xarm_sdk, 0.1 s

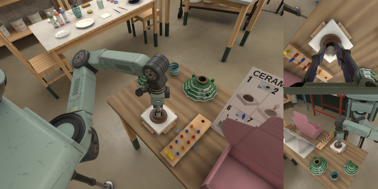R 530 -144 87, 0 0 -100, 88 48 0, 35. Base. Camera 217 -320 650, 49 40 -78, 51 -85 -11
arm.set_servo_cartesian([529.9, -143.9, 86.5, -179.7, 0.1, 118.8])
arm.set_gripper_position(251)
base.move(0.0, 0.0, 0.0)

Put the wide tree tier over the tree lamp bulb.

arm.set_servo_cartesian([529.9, -143.9, 89.5, -179.7, 0.0, 118.7])
base.move(-0.1, -0.1, 0.0)
